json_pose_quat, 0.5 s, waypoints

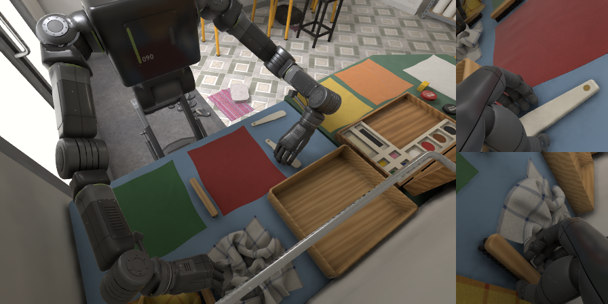R 676 -186 26, 34 -1 -94, 4 100 0, 28, tips 15 25 124, 21 67 125, 4 68 125, -12 67 122, -28 69 109. L 471 246 15, -1 0 -100, -15 99 0, 42, tips 15 -18 124, 21 -75 125, 4 -74 125, -12 -75 122, -28 -76 109. Base. Camera 754 -146 663, -50 28 -82, 52 86 -2
{"right": {"position": [0.676, -0.186, 0.026], "rotation": [0.174, 0.018, 0.985, -0.003], "gripper": 0.028, "thumb": [0.015, 0.025, 0.124], "index": [0.021, 0.067, 0.125], "middle": [0.004, 0.068, 0.125], "ring": [-0.012, 0.067, 0.122], "little": [-0.028, 0.069, 0.109]}, "left": {"position": [0.471, 0.246, 0.015], "rotation": [0.005, 0.075, -0.997, 0.000], "gripper": 0.042, "thumb": [0.015, -0.018, 0.124], "index": [0.021, -0.075, 0.125], "middle": [0.004, -0.074, 0.125], "ring": [-0.012, -0.075, 0.122], "little": [-0.028, -0.076, 0.109]}, "base": [0.000, 0.000, 0.000]}

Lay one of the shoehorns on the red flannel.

{"right": {"gripper": 0.014, "thumb": [0.015, 0.029, 0.124], "index": [0.021, 0.060, 0.125], "middle": [0.004, 0.061, 0.125], "ring": [-0.012, 0.058, 0.122], "little": [-0.028, 0.059, 0.109]}, "left": {"position": [0.471, 0.246, 0.014], "rotation": [0.005, 0.075, -0.997, -0.001], "gripper": 0.026, "thumb": [0.015, -0.026, 0.124], "index": [0.021, -0.066, 0.126], "middle": [0.004, -0.065, 0.125], "ring": [-0.012, -0.066, 0.122], "little": [-0.028, -0.067, 0.109]}}
